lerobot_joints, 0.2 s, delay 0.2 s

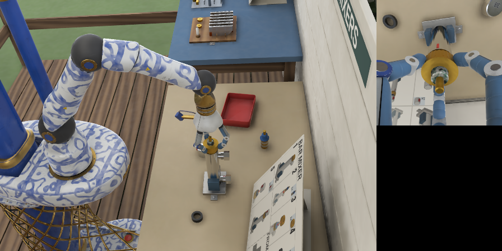R joints 2 29 21 100 -13 53 -36, 515 117 205, 1 -1 -100, 48 88 0, 42, tips 0 -29 145, 26 15 146, -25 14 146. Torso joints 538. Base. Camera 800 -828 1227, -26 68 -68, 96 25 -11
{"j1.pos": 1.7, "j2.pos": 28.6, "j3.pos": 21.5, "j4.pos": 99.8, "j5.pos": -13.3, "j6.pos": 53.5, "j7.pos": -36.2, "grip.pos": 30, "thumb_x.pos": 0.0, "thumb_y.pos": -28.6, "thumb_z.pos": 145.2, "index_x.pos": 26.2, "index_y.pos": 14.5, "index_z.pos": 145.5, "middle_x.pos": -25.4, "middle_y.pos": 14.3, "middle_z.pos": 145.8, "t1.pos": 538.3, "forward.pos": 0.0, "left.pos": 0.0, "turn_left.pos": 0.0}

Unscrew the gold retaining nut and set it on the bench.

{"j1.pos": 12.0, "j2.pos": 31.2, "j3.pos": 35.4, "j4.pos": 99.8, "j5.pos": -22.0, "j6.pos": 55.3, "j7.pos": -82.4, "grip.pos": 20, "thumb_x.pos": 0.0, "thumb_y.pos": -2.9, "thumb_z.pos": 133.1, "index_x.pos": -6.5, "index_y.pos": -3.9, "index_z.pos": 125.9, "middle_x.pos": 8.2, "middle_y.pos": -2.9, "middle_z.pos": 125.8, "t1.pos": 538.5, "forward.pos": 0.1, "left.pos": 0.1, "turn_left.pos": 0.0}
